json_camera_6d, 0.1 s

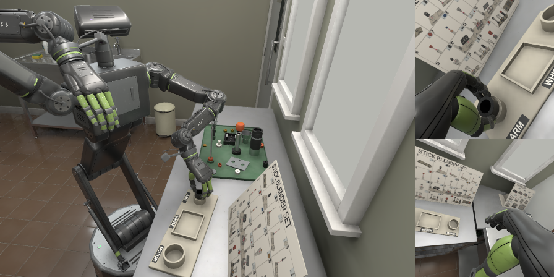R -273 -55 623, -3 86 51, 78 35 -53, 96, tips 15 -12 123, 21 106 124, 4 106 125, -13 107 122, -28 104 102. L -33 209 949, -3 86 50, -77 -34 54, 32, tips 14 -23 124, 23 -70 125, 6 -70 126, -10 -43 56, -22 -42 51. Base. Camera 721, 3 -86 -51
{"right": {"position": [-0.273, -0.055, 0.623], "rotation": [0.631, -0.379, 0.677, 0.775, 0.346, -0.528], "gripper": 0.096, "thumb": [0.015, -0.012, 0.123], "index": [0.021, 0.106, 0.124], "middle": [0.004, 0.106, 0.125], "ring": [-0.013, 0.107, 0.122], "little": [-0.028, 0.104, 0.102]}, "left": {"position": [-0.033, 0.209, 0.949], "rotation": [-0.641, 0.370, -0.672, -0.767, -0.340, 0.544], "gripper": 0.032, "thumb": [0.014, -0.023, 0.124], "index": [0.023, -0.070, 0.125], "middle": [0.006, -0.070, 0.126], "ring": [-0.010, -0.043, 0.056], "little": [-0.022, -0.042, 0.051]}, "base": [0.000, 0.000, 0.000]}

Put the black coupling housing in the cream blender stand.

{"right": {"position": [-0.273, -0.055, 0.623], "rotation": [0.631, -0.379, 0.677, 0.775, 0.347, -0.528], "gripper": 0.096, "thumb": [0.015, -0.012, 0.123], "index": [0.021, 0.106, 0.124], "middle": [0.004, 0.106, 0.125], "ring": [-0.013, 0.107, 0.122], "little": [-0.028, 0.104, 0.102]}, "left": {"position": [-0.033, 0.209, 0.949], "rotation": [-0.641, 0.371, -0.672, -0.767, -0.341, 0.543], "gripper": 0.018, "thumb": [0.014, -0.024, 0.124], "index": [0.023, -0.070, 0.126], "middle": [0.006, -0.069, 0.126], "ring": [-0.010, -0.044, 0.056], "little": [-0.021, -0.041, 0.052]}, "base": [0.000, 0.000, 0.000]}
